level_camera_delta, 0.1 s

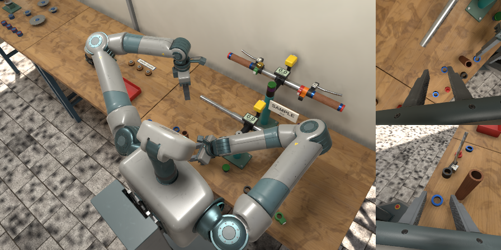R -109 1215 683, -64 71 30, 42 0 91, 55. L -99 1021 891, 0 100 0, 9 0 -100, 44. Base. Camera 1279, -8 82 57, 100 9 0

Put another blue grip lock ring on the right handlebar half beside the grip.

R498505501 L500500500 B500500500
